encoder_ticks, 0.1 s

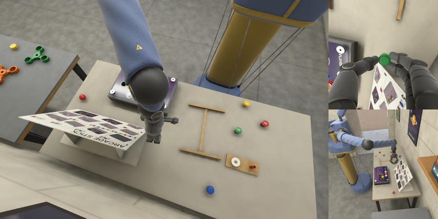R joints 94 40 -112 91 -71 2 126, 822 -292 119, 0 0 -100, 97 25 0, 24, tips 0 -23 176, 15 24 178, -15 22 178. Torso joints 813. Base. Camera 971 -183 765, -36 -17 -92, -40 92 -1
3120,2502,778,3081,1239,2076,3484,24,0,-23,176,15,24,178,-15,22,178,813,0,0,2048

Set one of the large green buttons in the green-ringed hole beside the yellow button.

3122,2574,775,3145,1234,2054,3507,9,0,-15,174,15,18,176,-15,17,177,816,0,0,2048
